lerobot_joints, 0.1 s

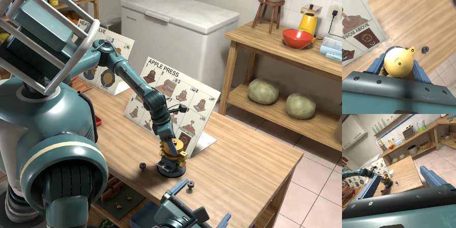R joints -10 29 62 138 -78 82 -7, 328 -343 357, 81 56 -18, 50 -82 -28, 110. L joints 87 43 -104 113 61 -61 -122, 481 126 118, 38 -15 -91, -36 -93 0, 71. Torso joints 405. Base. Camera 3 -795 949, 37 75 -55, 92 -39 8
{"right_j1.pos": -10.4, "right_j2.pos": 29.0, "right_j3.pos": 62.5, "right_j4.pos": 138.2, "right_j5.pos": -77.7, "right_j6.pos": 81.9, "right_j7.pos": -7.0, "right_grip.pos": 100, "left_j1.pos": 87.3, "left_j2.pos": 42.8, "left_j3.pos": -104.5, "left_j4.pos": 113.0, "left_j5.pos": 60.6, "left_j6.pos": -61.5, "left_j7.pos": -122.0, "left_grip.pos": 65, "t1.pos": 404.9, "forward.pos": 0.0, "left.pos": 0.0, "turn_left.pos": 0.0}

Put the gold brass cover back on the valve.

{"right_j1.pos": -10.4, "right_j2.pos": 29.0, "right_j3.pos": 62.5, "right_j4.pos": 138.2, "right_j5.pos": -77.7, "right_j6.pos": 81.9, "right_j7.pos": -7.0, "right_grip.pos": 100, "left_j1.pos": 87.1, "left_j2.pos": 42.8, "left_j3.pos": -104.5, "left_j4.pos": 113.0, "left_j5.pos": 60.2, "left_j6.pos": -61.3, "left_j7.pos": -121.9, "left_grip.pos": 56, "t1.pos": 404.9, "forward.pos": -0.1, "left.pos": -0.1, "turn_left.pos": 0.0}
